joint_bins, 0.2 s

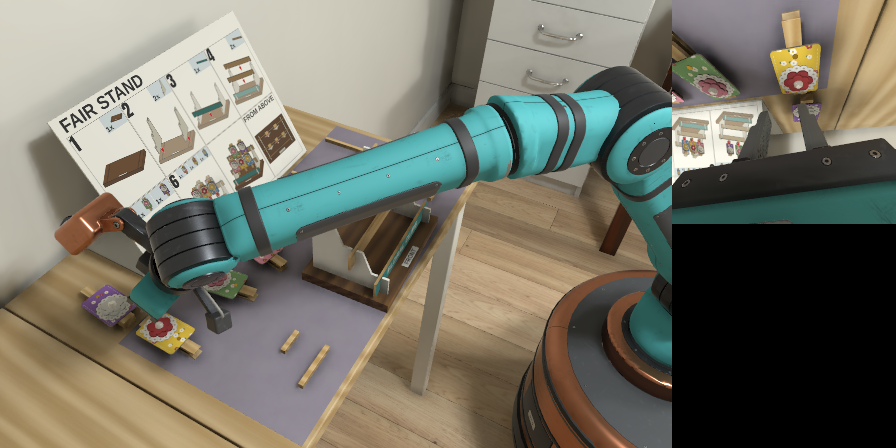R joints -60 34 65 -31 66 55, 642 803 71, 54 0 -84, -20 97 -13, 35. Base. Camera 100 1033 720, 48 -54 -69, -74 -67 0

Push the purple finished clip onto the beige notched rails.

130 136 117 138 129 131 81 128 128 128
